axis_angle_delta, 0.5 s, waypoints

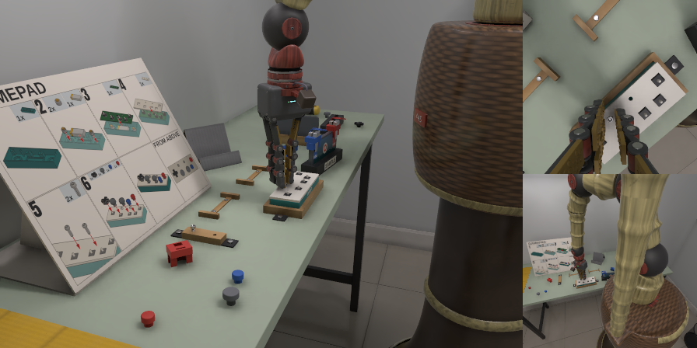R 491 71 56, 0 -1 -100, -91 -41 1, 13. Base. Camera 587 939 382, -6 -94 -35, -100 6 0

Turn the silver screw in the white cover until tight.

position: 0.4 0.5 0.1; rotation: 0.00 0.00 1.00 64.8
base: 0.0 0.0 0.0
